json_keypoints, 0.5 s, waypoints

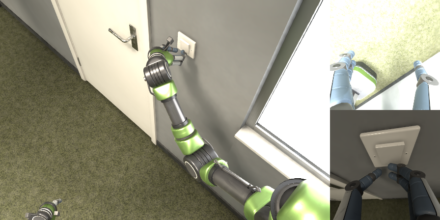R 713 -515 1166, 5 -86 -51, -100 -3 -4, 13, tips 0 -15 146, 12 15 146, -12 15 146. L 715 221 718, 6 0 -100, 69 -72 4, 126, tips 0 75 145, 12 -74 147, -12 -74 147. Camera 193 93 2047, 36 -37 -85, -72 -70 0
{"right": {"points": [707.8, -412.3, 1227.5, 729.8, -514.6, 1166.5, 697.0, -515.6, 1165.2], "thumb": [0.0, -15.3, 145.6], "index": [11.5, 14.7, 145.5], "middle": [-11.5, 14.6, 146.4]}, "left": {"points": [707.6, 220.8, 837.6, 765.4, 167.8, 721.1, 664.6, 273.3, 714.6], "thumb": [0.0, 75.2, 145.4], "index": [11.5, -74.1, 146.5], "middle": [-11.5, -74.1, 146.5]}}

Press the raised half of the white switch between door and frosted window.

{"right": {"points": [688.8, -361.1, 1255.5, 745.4, -464.9, 1198.3, 638.9, -463.5, 1190.2], "thumb": [0.0, -54.4, 145.9], "index": [11.5, 57.1, 146.4], "middle": [-11.5, 52.9, 146.6]}, "left": {"points": [707.9, 216.7, 837.9, 765.8, 164.0, 721.2, 664.9, 269.5, 714.9]}}
